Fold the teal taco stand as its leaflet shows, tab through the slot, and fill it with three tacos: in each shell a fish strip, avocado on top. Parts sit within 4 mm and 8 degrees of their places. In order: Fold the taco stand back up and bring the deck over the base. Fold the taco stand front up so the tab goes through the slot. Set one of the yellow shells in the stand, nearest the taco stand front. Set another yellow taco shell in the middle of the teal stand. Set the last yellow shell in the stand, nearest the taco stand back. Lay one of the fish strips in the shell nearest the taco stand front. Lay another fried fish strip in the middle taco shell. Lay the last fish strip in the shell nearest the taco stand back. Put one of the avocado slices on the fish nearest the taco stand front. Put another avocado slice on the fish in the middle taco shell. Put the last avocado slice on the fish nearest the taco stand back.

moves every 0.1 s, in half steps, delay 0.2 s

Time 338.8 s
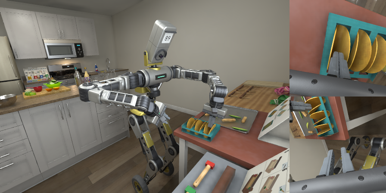C516 R527586419558567547448574458017e427537413 L590603425490599510429485569000e613541489

L500478500
L500466500
L500464500
L500474500
hold
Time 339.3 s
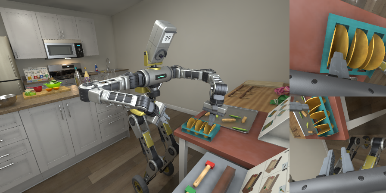C516 R527586419558567547448574458017e427537413 L590599425490599510429486569000e613539489

L500498500
hold
hold
L514496510500492498540
L535492523498484498540
L559494538496476496540
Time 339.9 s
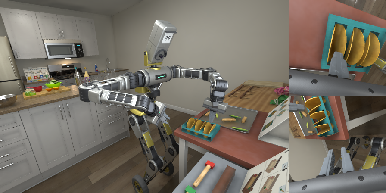C516 R527586419558567547448574458017e427537413 L590595425490599510429485569000e613538489

L578496549496468494540
L588498555496464494540
L588500557496462494520
L588508557498462492500
L586518557498462492500
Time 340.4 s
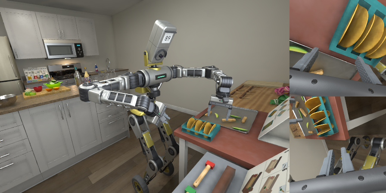C516 R527586419558567547448574458017e427537413 L607594436492600505413491549088e625536504

L584526555498464494500
L580526551498466492500
L563522542500472494500
L543516529500482496500
L523508515500490498500
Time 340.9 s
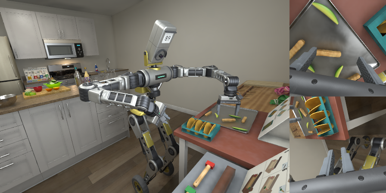C516 R527586419558567547448574458017e427537413 L630599451498600500401498516097e632538523

hold
hold
hold
hold
L500514498
L498530496500502498500
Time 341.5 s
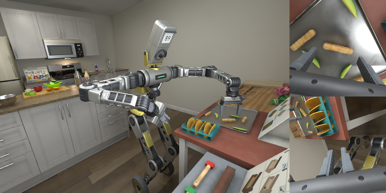C516 R527586419558567547448574458017e427537413 L636601455500600500400500506097e633538527

L498536498
L498534498
L500528500
L500520500
hold
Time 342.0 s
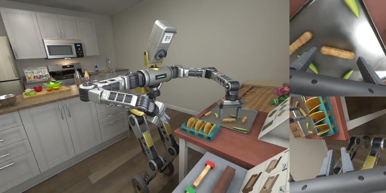C516 R527586419558567547448574458017e427537413 L636608455501600500400501507097e633541526

L500502500
hold
hold
L500500500500500500497
L500500500500500500496
hold
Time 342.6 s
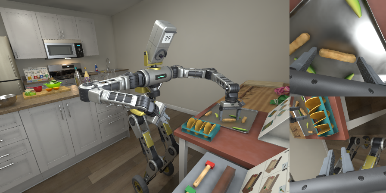C516 R527586419558567547448574458017e427537413 L636610455501600500400501507097e633543526

L500500500500500500497
hold
L500500500500500500497
hold
L500500500500500500497
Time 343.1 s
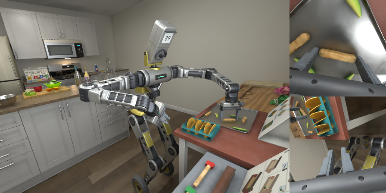C516 R527586419558567547448574458017e427537413 L636610455501600500400501507090e633543526

hold
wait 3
L498482500
L494464498500498500500
L472458495500488500500
L446460490500478502500
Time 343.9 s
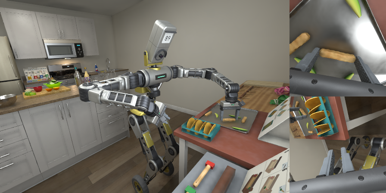C516 R527586419558567547448574458017e427537413 L635609455501600500400501507084e633542526

L427458487500470500500
L415458485502464500500e495474476
L407466485502462500500
L405476483500462500500
L403488483500462500500
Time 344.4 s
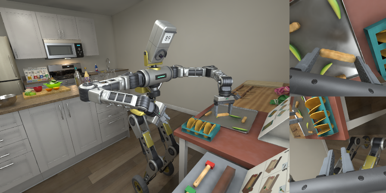C516 R527586419558567547448574458017e427537413 L623598452501600500401501489084e632537523

L401496483500462502500
L401500481500462502500
L401502483500462500500
L403502483500464500500
L409502485500466500500
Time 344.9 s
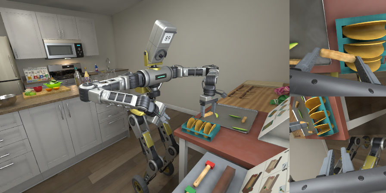C516 R527586419558567547448574458017e427537413 L596594447500600500411501454084e628535510

L430502488500472500500
L452500492498480500500
L476500495498490502500
hold
hold
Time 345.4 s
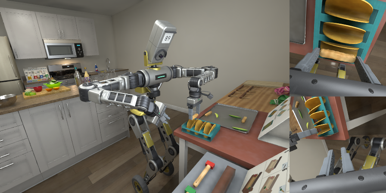C516 R527586419558567547448574458017e427537413 L572594443501600500430501429084e620536497

hold
hold
L500516496
L500534494
L500544496
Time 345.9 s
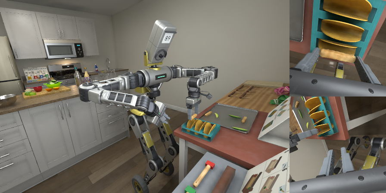C516 R527586419558567547448574458017e427537413 L571595443500600500431500428084e619536496

L502546500
L500542500
L500538502
L500528500
L500518500
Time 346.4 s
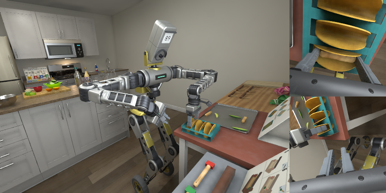C516 R527586419558567547448574458017e427537413 L571607442500600500430500428084e619542496

L500508500
hold
hold
L500500500500500500513
hold
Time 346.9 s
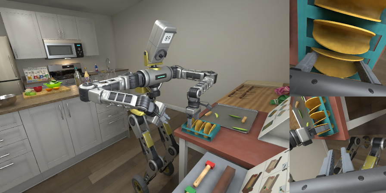C516 R527586419558567547448574458017e427537413 L571610442500600500430500428084e618544496

hold
hold
L500496500
L500478500
L500456500
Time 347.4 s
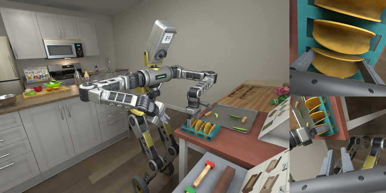C516 R527586419558567547448574458017e427537413 L571610442500600500430500428097e618544496

L500444500
L504440504
L523452521500502500500
L546468542500504500500e536476549
L564484560502506500500e545482572
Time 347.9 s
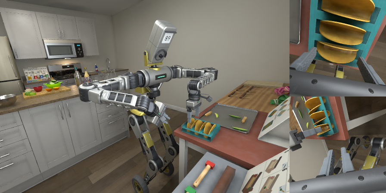C516 R527586419558567547448574458017e427537413 L572597443500600500430500428097e619538496

L572492570500506500500
L577500573500506500500
L579504571500506500500
L579514571502506500500
L577520571502506500500
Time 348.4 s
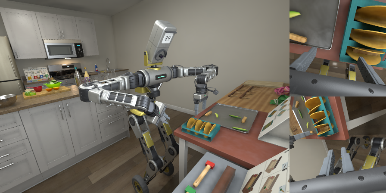C516 R527586419558567547448574458017e427537413 L588594459500600499427500432097e631535517

L575524571502506500500
L572522568500506500500
L558518554500506498500
L539514539
L521508519502502500500
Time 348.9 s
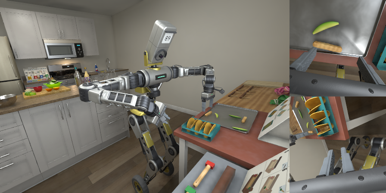C516 R527586419558567547448574458017e427537413 L611599480500600499423499436097e635537546

L508502506
Le502490500
hold
hold
L498514500
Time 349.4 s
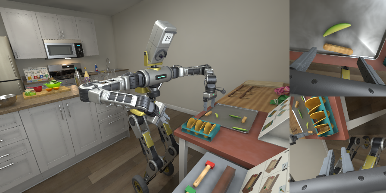C516 R527586419558567547448574458017e427537413 L615601484500600500422500438097e634537553

L498530500498498500500
L498536498
L498534500
L500528500
L500518500
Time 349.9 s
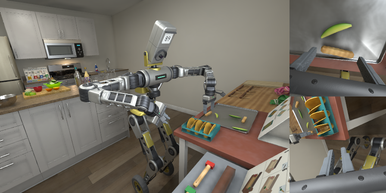C516 R527586419558567547448574458017e427537413 L614607484500600500422500437097e634539553

L500508500
hold
hold
L500500500500500500497
L500500500500500500496
hold
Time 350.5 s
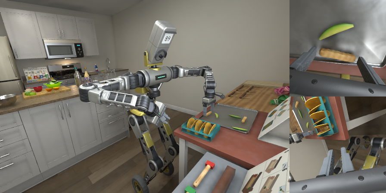C516 R527586419558567547448574458017e427537413 L614610484500600499422500437097e634540552

L500500500500500500497
hold
L500500500500500500497
hold
L500500500500500500497
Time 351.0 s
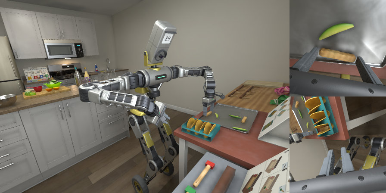C516 R527586419558567547448574458017e427537413 L614610484500600499422500437090e634540552

hold
hold
hold
hold
L498482498
L494462492
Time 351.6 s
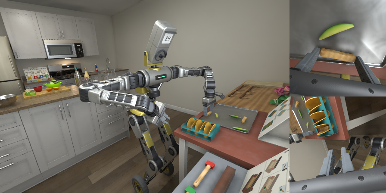C516 R527586419558567547448574458017e427537413 L614610484500600499422500437085e634540552

L479456471500498500500
L462458445500496500500
L451458428500494500500
L445460422502494500500
L441466418500494500500
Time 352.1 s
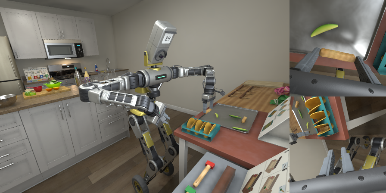C516 R527586419558567547448574458017e427537413 L610601477500600499423500436085e635538545

L441476414500494500500e478482397
L441490412500494500500e470488397
L439498412498494500500
L439502414498494500500
L441502416500494500500
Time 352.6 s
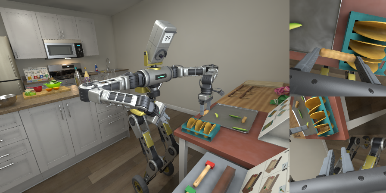C516 R527586419558567547448574458017e427537413 L593594452500600500428500431085e630535516

L452502432500496500500
L466502453498496500500
L485500477498498500500
hold
hold
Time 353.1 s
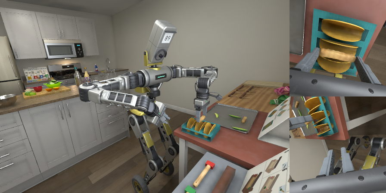C516 R527586419558567547448574458017e427537413 L580594434500600500431500428085e619536495

L500500500
L500502500
L502516500
L504534500
L504544500
L500548500
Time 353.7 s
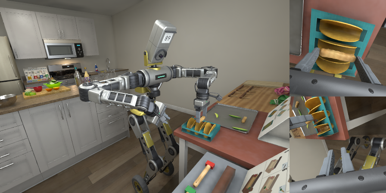C516 R527586419558567547448574458017e427537413 L580595433500600500431500428085e618536494

L500544500
L500538500
L500528500
L500518500
L500508500
